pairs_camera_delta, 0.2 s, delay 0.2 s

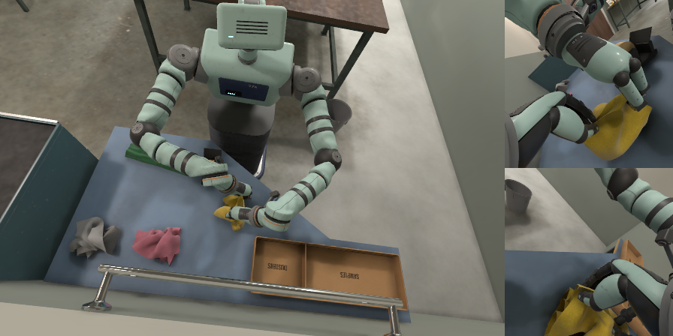R -45 99 834, -19 41 89, 98 18 12, 1, tips 14 35 103, 18 48 105, 4 48 105. L -52 167 794, -17 35 92, 98 18 11, 1, tips 13 -36 102, 17 -49 104, 3 -49 104. Base. Camera 875, 11 -43 -90

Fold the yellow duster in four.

R: position x=+28 y=+14 z=+26 rotation rx=+0.6 ry=-6.5 rz=+3.2 grip=-1 thumb thumb_x=+0 thumb_y=+8 thumb_z=-3 index index_x=-1 index_y=-8 index_z=-3 middle middle_x=+0 middle_y=-3 middle_z=-1 | L: position x=+29 y=+15 z=+28 rotation rx=+0.7 ry=-6.7 rz=+3.3 grip=-1 thumb thumb_x=+1 thumb_y=-7 thumb_z=-3 index index_x=+1 index_y=+4 index_z=-1 middle middle_x=+0 middle_y=+2 middle_z=-1
